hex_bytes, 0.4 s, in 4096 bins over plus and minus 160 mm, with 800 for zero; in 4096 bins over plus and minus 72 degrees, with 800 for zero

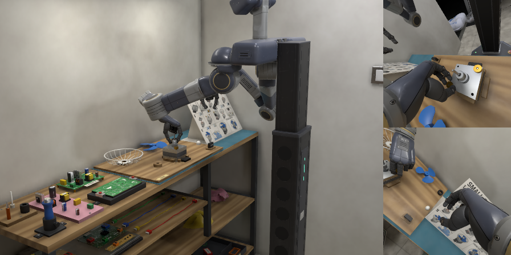R 88 434 2172, 0 100 0, -94 0 35, 29, tips 15 25 124, 24 69 125, 6 69 125, -10 41 66, -21 39 59. L -100 565 1991, 0 100 0, -97 0 -24, 14, tips 24 -33 122, 25 -63 125, 4 -60 124, -11 -43 56, -22 -42 51. Base. Camera 1476, 0 24 97, 100 2 0

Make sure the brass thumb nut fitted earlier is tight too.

800800800800800800B2F8008008008008008008008008008008008008008008008068038057FC8054F7DFF7F47F67F3800800800800800800800800800800800800800800800
